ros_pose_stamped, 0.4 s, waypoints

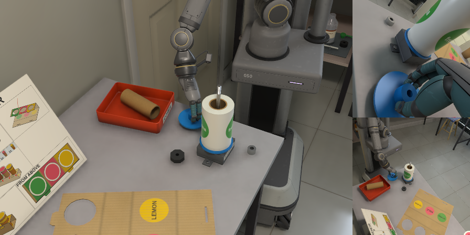R 431 -163 33, 0 0 -100, 90 44 0, 26, tips 13 20 104, 20 59 105, 5 59 105. Base. Camera 1316 75 831, -71 -23 -66, -29 96 -3
pose: {position: {x: 0.4308, y: -0.1630, z: 0.0326}, orientation: {x: 0.528, y: 0.849, z: 0.001, w: 0.001}}
gripper: {position: 0.0265}
thumb: {thumb_x: 0.0128, thumb_y: 0.0200, thumb_z: 0.1045}
index: {index_x: 0.0201, index_y: 0.0589, index_z: 0.1053}
middle: {middle_x: 0.0052, middle_y: 0.0592, middle_z: 0.1050}
base: {forward: 0.0000, left: 0.0000, turn_left: 0.000}

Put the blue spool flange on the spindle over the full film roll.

pose: {position: {x: 0.4315, y: -0.1628, z: 0.0483}, orientation: {x: 0.529, y: 0.849, z: 0.001, w: 0.002}}
gripper: {position: 0.0095}
thumb: {thumb_x: 0.0138, thumb_y: 0.0360, thumb_z: 0.1005}
index: {index_x: 0.0189, index_y: 0.0513, index_z: 0.1031}
middle: {middle_x: 0.0052, middle_y: 0.0511, middle_z: 0.1028}
base: {forward: 0.0002, left: -0.0002, turn_left: 0.000}
